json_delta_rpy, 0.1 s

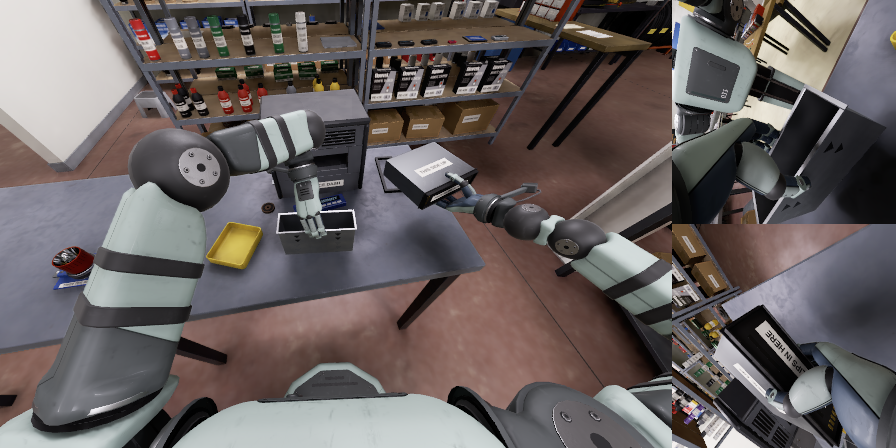R 567 -301 182, 85 44 29, 24 16 -96, 47, tips 13 25 103, 25 85 105, 4 85 105, -11 85 103. L 472 34 132, 4 -24 -97, 100 3 3, 48, tips 13 -9 104, 17 -70 105, 3 -71 105, -10 -71 102. Base. Camera 133 -6 568, 61 -2 -79, -4 -100 0

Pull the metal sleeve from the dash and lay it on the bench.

{"right": {"grip": 0.40}, "left": {"grip": 0.42}}
